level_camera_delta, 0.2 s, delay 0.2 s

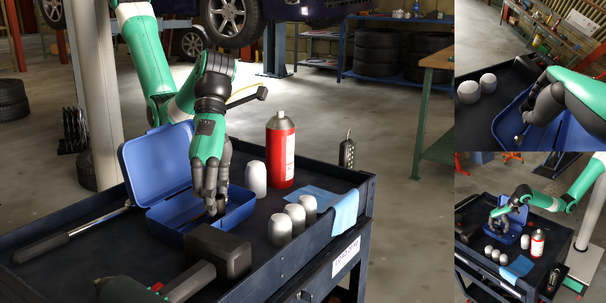R -33 427 810, 7 100 -4, -31 -1 -95, 25, tips 21 27 153, 22 90 155, 9 54 91. Camera 1476, -1 37 93, 100 3 0

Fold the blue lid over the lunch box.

R499489500500500500503t501498500i500502500m500500502
